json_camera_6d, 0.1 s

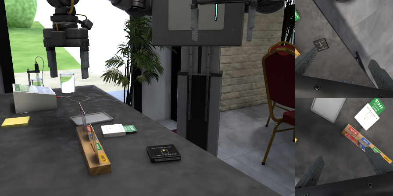R -215 -67 712, 1 97 24, 96 6 -29, 87. L 171 -144 601, 1 97 24, 94 7 -34, 110. Camera 1085, -1 -97 -24
{"right": {"position": [-0.215, -0.067, 0.712], "rotation": [0.292, -0.232, 0.928, 0.956, 0.061, -0.286], "gripper": 0.087}, "left": {"position": [0.171, -0.144, 0.601], "rotation": [0.348, -0.228, 0.909, 0.937, 0.074, -0.340], "gripper": 0.110}}

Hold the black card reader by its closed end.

{"right": {"position": [-0.209, -0.067, 0.708], "rotation": [0.242, -0.233, 0.942, 0.970, 0.040, -0.239], "gripper": 0.084}, "left": {"position": [0.161, -0.131, 0.600], "rotation": [0.521, -0.210, 0.828, 0.854, 0.116, -0.508], "gripper": 0.110}}
